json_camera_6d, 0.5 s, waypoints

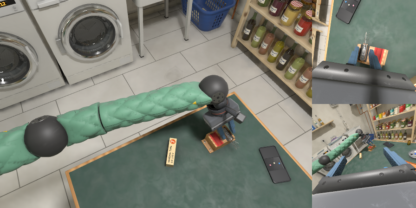R 142 378 304, 15 -72 68, 96 26 7, 110. L 254 101 793, 40 69 60, -85 52 -3, 30. Camera 1521, 0 -55 -83
{"right": {"position": [0.142, 0.378, 0.304], "rotation": [0.224, -0.642, -0.734, 0.963, 0.260, 0.066], "gripper": 0.110}, "left": {"position": [0.254, 0.101, 0.793], "rotation": [0.335, 0.500, -0.798, -0.853, 0.521, -0.032], "gripper": 0.030}}

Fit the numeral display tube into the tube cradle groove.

{"right": {"position": [0.142, 0.378, 0.305], "rotation": [0.223, -0.642, -0.734, 0.963, 0.260, 0.065], "gripper": 0.110}, "left": {"position": [0.254, 0.103, 0.794], "rotation": [0.342, 0.494, -0.800, -0.849, 0.526, -0.038], "gripper": 0.024}}
